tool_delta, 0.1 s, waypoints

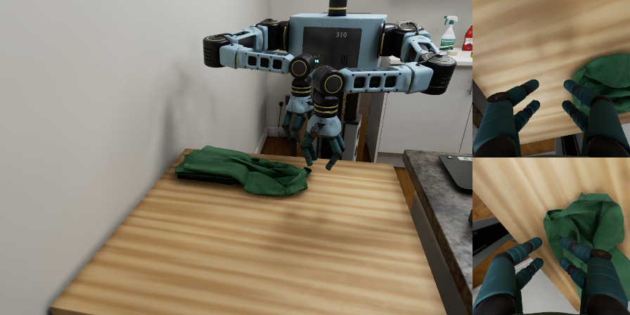R 193 442 1105, 0 100 0, -70 0 -72, 26, tips 19 -21 131, 19 21 131, -19 21 131, -19 -21 131. L 227 441 908, 1 100 0, -86 0 50, 36, tips 18 26 132, 19 -26 131, -19 -26 131, -19 26 131. Base. Camera 1425, -1 43 90, 100 2 0

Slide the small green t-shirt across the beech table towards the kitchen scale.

R499495514500500494501t500500500i500500500m500501500r500500500 L502542514500501521499i500500500m500500500r500500500 B500500500
